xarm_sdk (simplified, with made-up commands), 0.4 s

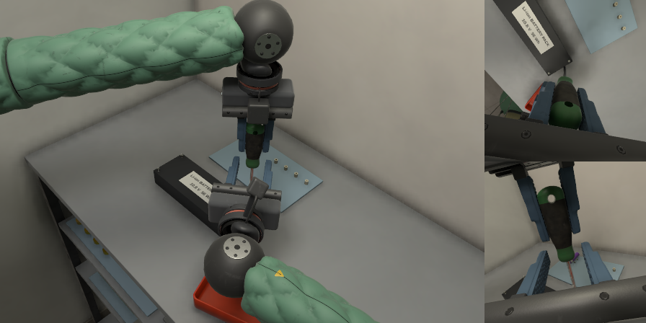R 763 -192 188, 100 1 0, 1 -100 0, 46. L 785 -191 223, 2 1 -100, 15 -99 0, 30. Base. Camera 208 -237 698, 74 8 -67, 14 -99 4
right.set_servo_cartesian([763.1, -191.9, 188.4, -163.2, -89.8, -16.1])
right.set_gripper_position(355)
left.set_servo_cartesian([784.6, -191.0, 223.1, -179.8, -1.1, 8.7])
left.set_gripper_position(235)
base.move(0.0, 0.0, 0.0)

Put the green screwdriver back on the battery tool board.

right.set_servo_cartesian([777.0, -191.9, 188.7, -177.4, -89.9, -1.8])
right.set_gripper_position(45)
left.set_servo_cartesian([784.3, -190.9, 223.6, -179.9, -1.1, 8.7])
left.set_gripper_position(1)
